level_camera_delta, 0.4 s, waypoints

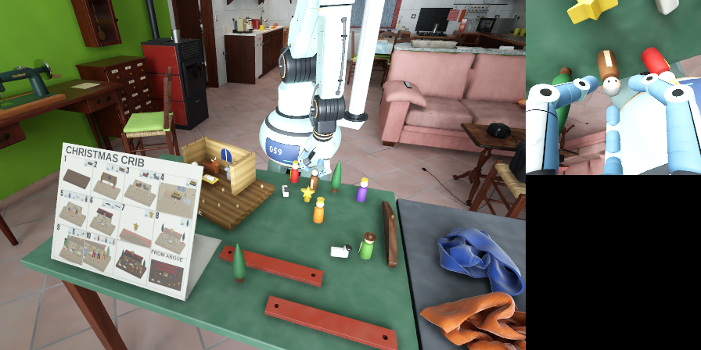R 183 475 791, 2 95 32, -43 -27 86, 42, tips 0 -29 146, 25 15 147, -25 14 146. Base. Camera 559, 0 54 84, 100 0 0

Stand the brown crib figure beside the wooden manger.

R500541498500500500499t500501500i500500500m500500500 B500500500
